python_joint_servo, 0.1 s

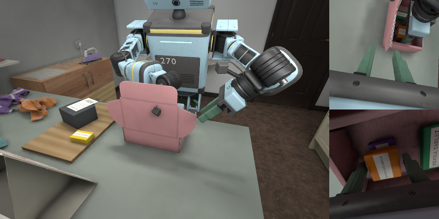R joints 100 -4 -84 61 76 -89 65, 532 67 891, 0 0 -100, -1 -100 0, 68. L joints 95 32 -48 61 100 -94 -65, 620 202 1041, -3 -67 -74, -100 4 1, 34. Torso joints 443. Base. Camera 1070 211 1305, -83 -25 -49, -28 96 -1
right.servo_j([1.740, -0.072, -1.473, 1.064, 1.326, -1.561, 1.141])
right.gripper.move(0.068)
left.servo_j([1.655, 0.561, -0.845, 1.069, 1.749, -1.642, -1.134])
left.gripper.move(0.034)
torso.move(0.443)
base.move(0.000, 0.000, 0.000)

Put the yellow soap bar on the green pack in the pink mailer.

right.servo_j([1.760, -0.068, -1.456, 1.078, 1.337, -1.586, 1.147])
left.servo_j([1.655, 0.561, -0.845, 1.070, 1.750, -1.642, -1.133])
